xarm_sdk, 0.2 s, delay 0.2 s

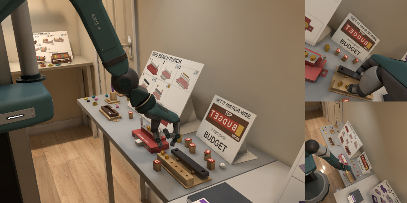R 232 495 77, 0 0 -100, 36 93 0, 11, tips 15 28 125, 16 66 125, 6 44 74. Base. Camera 897 98 474, -84 45 -32, 48 88 -3
arm.set_servo_cartesian([232.1, 495.5, 77.1, -180.0, -0.3, 158.8])
arm.set_gripper_position(98)
arm.move_thumb(15.5, 28.5, 124.7)
arm.move_index(15.6, 65.5, 125.5)
arm.move_middle(6.2, 43.7, 73.8)
base.move(0.0, 0.0, 0.0)

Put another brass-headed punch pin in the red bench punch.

arm.set_servo_cartesian([239.2, 493.1, 57.8, -180.2, 0.2, 158.5])
arm.set_gripper_position(100)
arm.move_thumb(15.4, 28.6, 124.7)
arm.move_index(15.5, 65.7, 125.1)
arm.move_middle(6.3, 43.7, 73.8)
base.move(0.1, 0.0, 0.0)
